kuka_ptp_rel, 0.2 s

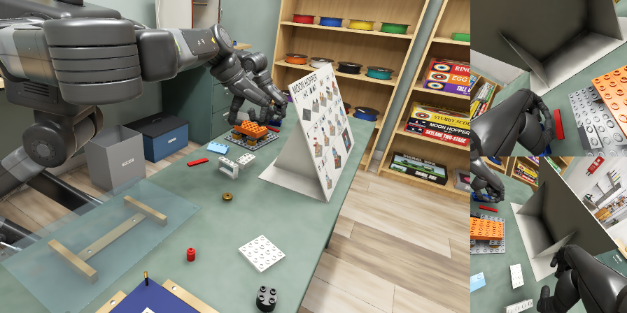R joints 107 42 -94 114 62 -71 67, 532 -101 897, 1 -1 -100, 98 20 0, 24, tips 17 19 106, 16 74 108, 6 43 74, -10 40 66, -22 39 59. L joints 85 46 -80 85 68 -54 20, 639 223 796, 0 0 -100, -92 38 0, 0, tips 17 -39 106, 19 -51 108, 6 -44 68, -10 -41 61, -22 -40 55. Torso joints 189. Base. Camera 492 -760 1173, 1 87 -49, 100 3 8

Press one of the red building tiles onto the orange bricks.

R: GRIP(24.4)
L: PTP_REL {A1 -1.85, A2 -0.41, A3 -0.24, A4 -0.73, A5 -1.32, A6 1.76, A7 0.21}
